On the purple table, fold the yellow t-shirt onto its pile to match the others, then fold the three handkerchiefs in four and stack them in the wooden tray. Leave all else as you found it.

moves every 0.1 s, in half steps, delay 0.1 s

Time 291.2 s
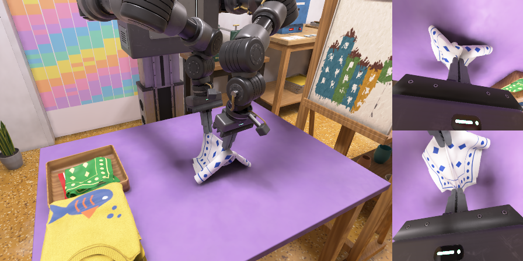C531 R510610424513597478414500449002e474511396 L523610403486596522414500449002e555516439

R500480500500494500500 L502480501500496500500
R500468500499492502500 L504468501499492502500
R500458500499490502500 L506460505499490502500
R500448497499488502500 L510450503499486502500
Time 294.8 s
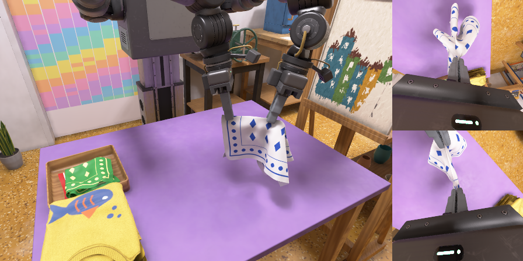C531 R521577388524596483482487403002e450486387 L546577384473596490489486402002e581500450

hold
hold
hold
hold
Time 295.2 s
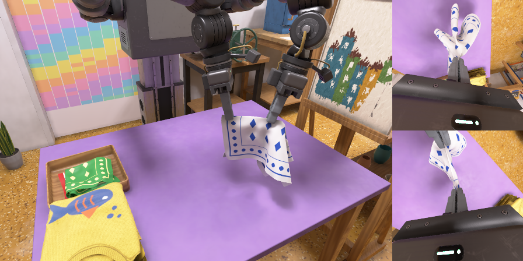C531 R521577388524596483482487403002e450486387 L546577384473596490489486402002e581500450

hold
hold
hold
hold
R504500508500502500500 L502498507502502501500
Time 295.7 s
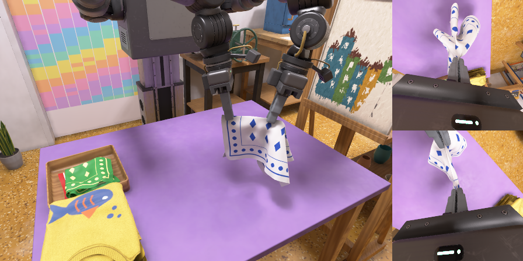C531 R521577388524596483482487403002e450486387 L546577384473596490489486402002e581500450

R508500516 L506498512503504500500
R512500527503504500500 L510500520503506500500
R514500534504506498500 L515500527503508500500
R518500542504510498500 L519500535504512498500
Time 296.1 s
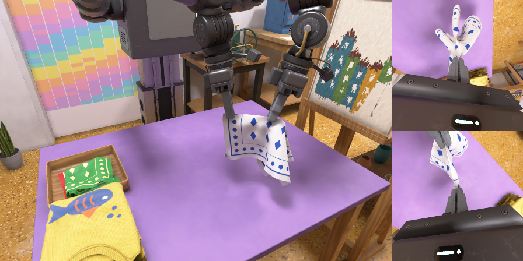C531 R523577391523596483480488403002e452486388 L547577386472596492486488402002e582500451

R523500548504512498500 L521500539504514498500
R524500554506512499500 L520500540506514499500
R523500553506510499500e539496522 L520500540507514498500
R523502553506510499500 L520500540507514498500
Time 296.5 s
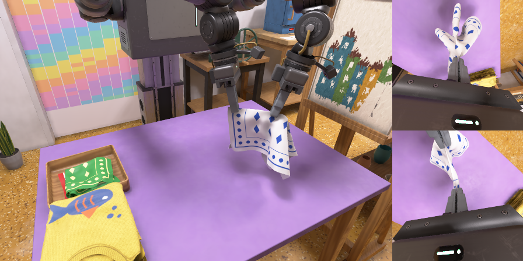C531 R528577402523596485471492405002e460486392 L552577395473596498476491403002e588498455

R521502551504512498500 L518502542504514498500e518478519
R521502551504512498500 L518500542504514498500e517470521
R523500553506512499500 L517500543507514498500
R521502554506512499500 L517500543506516499500
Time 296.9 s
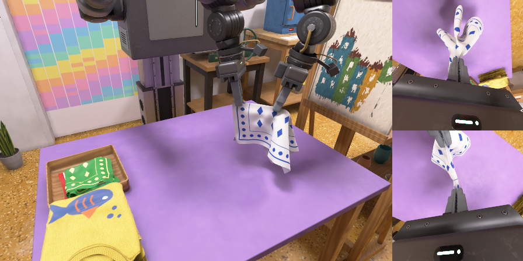C531 R532577411523596485464494407002e466486395 L555577402474597503467494406002e590495458

R521502551506512499500 L516502542506516499500
R519502550504512498500 L517502541506514499500
R519502550505512496500 L516502542507514498500
R519504555505510496500 L514504544505514496500
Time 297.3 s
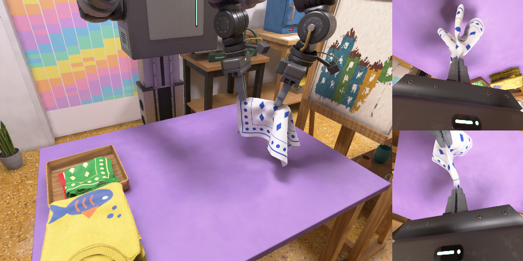C531 R536578422522597487456498410002e473487400 L559577411476597509457498410002e594493462

R519506557507510498500 L513504545505514496500
R521508561507510498500 L515506549504514498500
R523510565506510495500 L514510554504514498500
R523514565506510495500 L514514554504514498500
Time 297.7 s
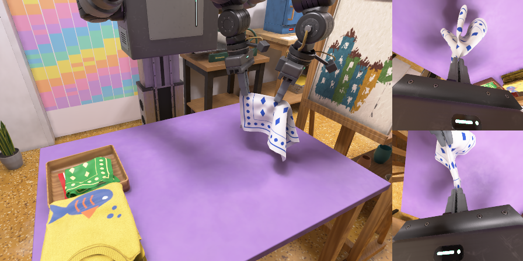C531 R540579434523597489449503414002e480489405 L561578420479597515449502414002e598492465

R520516566506510495500 L514516554504514498500
R519518560506510495500 L512518550505514496500
R517520553506512495500 L509520544505514496500
R513520543506512495500 L506522535505514496500
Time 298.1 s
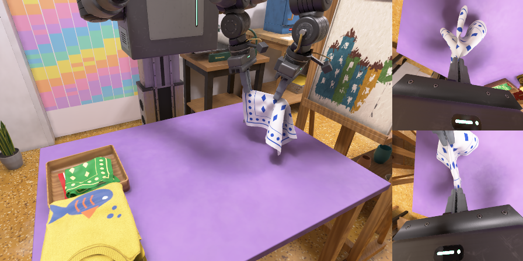C531 R544582447526596492444508418002e488493412 L564582431482596519440505420002e602493470

R507520530505510496500 L505520524504512498500
R503514515504506498500 L503512512501508498500
hold
L500500500500502500500
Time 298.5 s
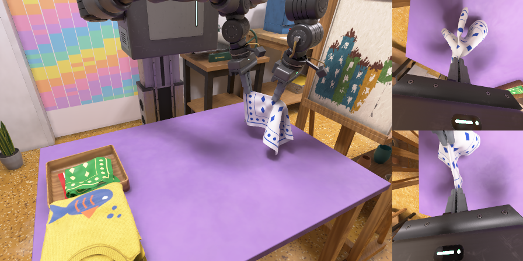C531 R546586454528596493438512422002e491497415 L566586437485596523434508425002e603495471

hold
hold
R496512499502500497500 L496510499501502498500
R492524497506502495500 L492522497502504497500
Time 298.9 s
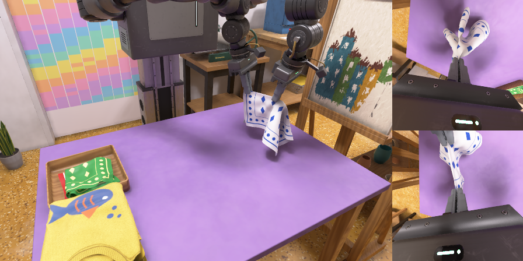C531 R546586454528596493438513422002e491497415 L566586437486596523434508426002e603495471

R485532491506502495500e482526471 L483534489504506495500
R475536483506500495500e476524466 L473538482504506495500
R467540480508500493500 L467540477504504495500
R463542476508500493500 L461542475504504495500
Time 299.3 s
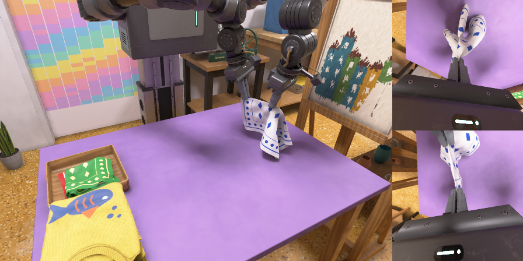C531 R544592452531595497438518423002e488502410 L563592435489596526431511428002e599498465

R460544477508500493500 L459542474504504495500e447524451
R458544476506500495500 L459544474505504496500
R461542475506500495500 L459542474
R464538478506500495500 L463540476501502498500
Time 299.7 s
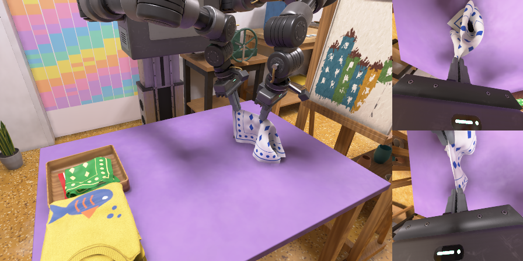C531 R536601447535594502439524424002e479511400 L554601430492595530430516431002e588504455

R466538479505500494500 L466536479
R466536479504498495500 L467536480
R466536479505498496500 L466534479
R464536478505498496500 L465536476
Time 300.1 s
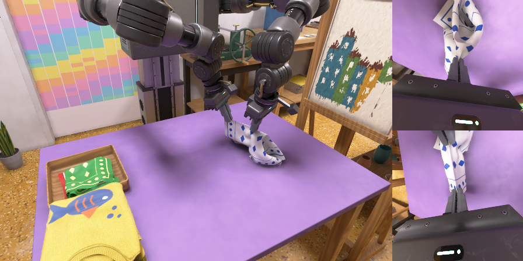C531 R529609442539592505441529425002e469519392 L547609425493595530429517431002e580511449

R464536478505498496500 L464534475
R463534476504498495500 L465534476
R463534476504498495500 L464534478
R463532476505498496500 L465534476
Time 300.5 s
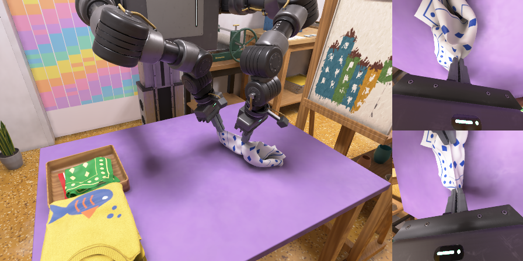C531 R521616437541591509442533425002e457528386 L540616420493595531429517431002e571517444

R464534475504500498500e442526483 L464534475
R464534475 L462532474497500500500
R464532475501500498500 L462532474496500502500
R464530475 L465530473
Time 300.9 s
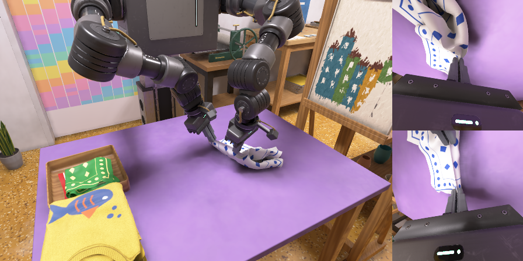C531 R514623432543590511443536426002e445534383 L532623415493595530429517431002e561524441

R467526474 L468526476
R470522480 L473522479497500500500
R478516486 L479516484
R486512489 L486512489496498502500
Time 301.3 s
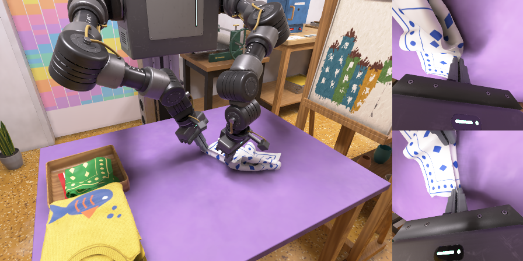C531 R507629427543590511444536426002e435538381 L525629410492595529429515431002e551529439

R494506495 L492506494
L498502499500500500500
hold
hold
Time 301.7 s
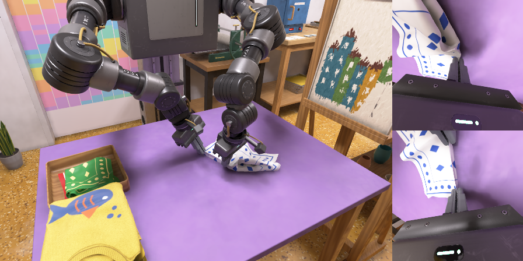C531 R505631426543590511444536426002e433539381 L524630408491596527430513430002e549530439

L502500501
hold
L502500501500500500520
L500500500
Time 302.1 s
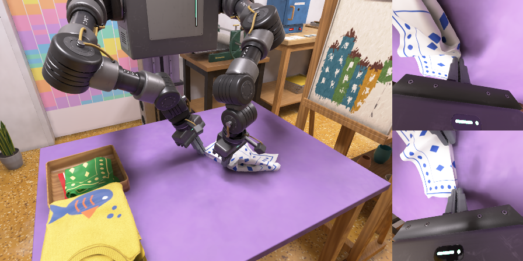C531 R505631425543590511444536426002e433539381 L524630408491596528430514430002e549530439

hold
hold
hold
hold
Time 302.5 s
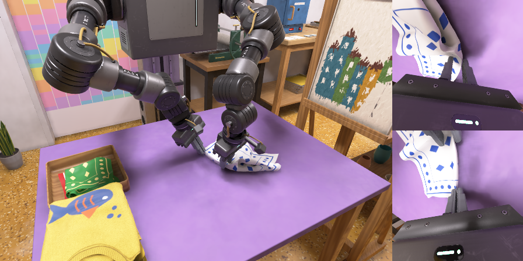C531 R505631426543590511444536426002e433539381 L524631408491596528430514430022e549531439

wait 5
L502500501
hold
hold
L500500500
L500498500500500500503
L501490498
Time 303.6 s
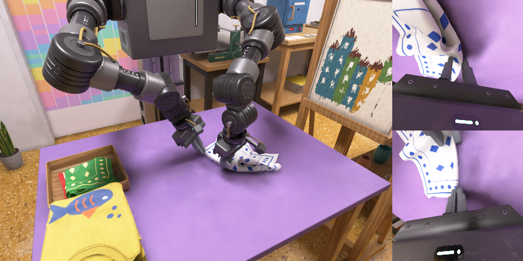C531 R505630426543590511444536426002e433539381 L524631408491596528430514430022e549531439

L503476500500500500507
L506464499
L507456498500498500500
L509458502498488499500
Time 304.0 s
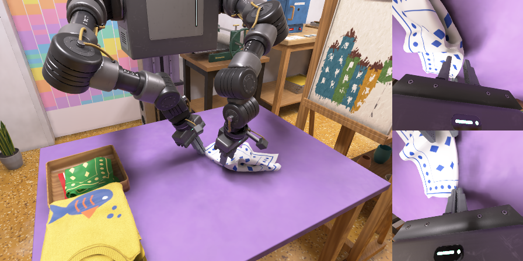C531 R505630426543590511444536426002e433539381 L525624408491596528430514430029e552526439

L511466506497478498504
L513474513496472495500
L515476517496468495500
L517478521496466495500
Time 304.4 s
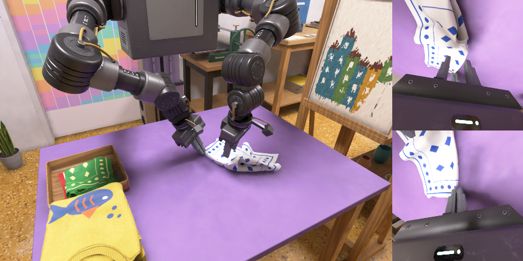C531 R505631426543590511444536426002e433539381 L527618410490597524442514420033e559522440

L519480522495466496504e561488519
L516484525494466495500
L515486527495466494500
L514490528496466495500
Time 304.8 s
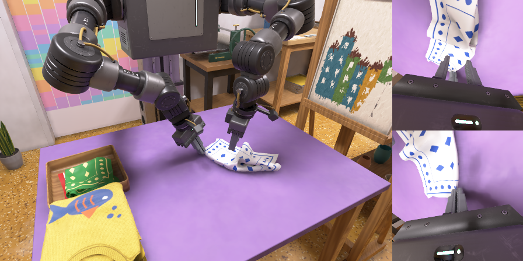C531 R505630426543590511444536426002e433539381 L531614415489598516467512406037e574520446

L514492528496466495503
L512496527496468495500
L509496524495468496500
L505498524495466496500
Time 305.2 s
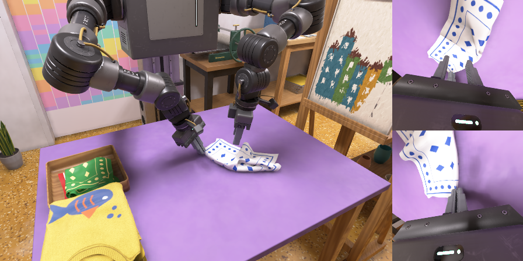C531 R505631426543590511444536426002e433539381 L533613420489599511488510401040e581521449

L502500527497464498500
L501502528497466498500
L500502530498466499503
L497502530498466499500
